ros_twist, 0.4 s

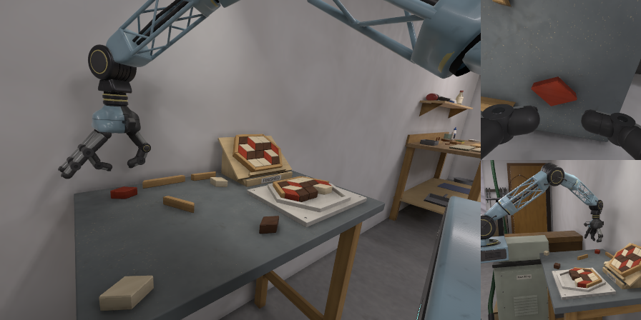R 855 151 96, 1 0 -100, -1 100 0, 40, tips 0 -33 158, 30 125 157, 0 30 160, -30 123 159. Base. Camera 183 343 295, 68 -69 -24, -70 -71 7

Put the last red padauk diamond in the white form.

twist: {linear: {x: 0.006, y: -0.007, z: -0.026}, angular: {x: -0.02, y: 0.01, z: 0.56}}
gripper: {position: 0.040}
thumb: {thumb_x: 0.000, thumb_y: 0.000, thumb_z: 0.000}
index: {index_x: 0.000, index_y: 0.000, index_z: 0.000}
middle: {middle_x: 0.000, middle_y: 0.000, middle_z: 0.000}
ring: {ring_x: 0.000, ring_y: 0.002, ring_z: -0.002}
cmd_vel: {linear: {x: 0.000, y: 0.000}, angular: {z: 0.000}}
